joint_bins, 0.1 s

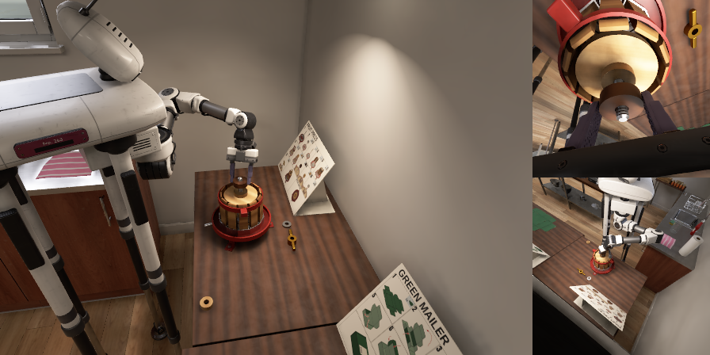R joints -61 102 81 133 52 78 -112, 510 -109 1028, -32 -28 -91, 67 -75 0, 55. Torso joints 669. Base. Camera -40 -949 1730, 52 64 -57, 79 -62 2

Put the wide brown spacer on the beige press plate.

129 127 132 129 132 126 128 104 128 128 128 128
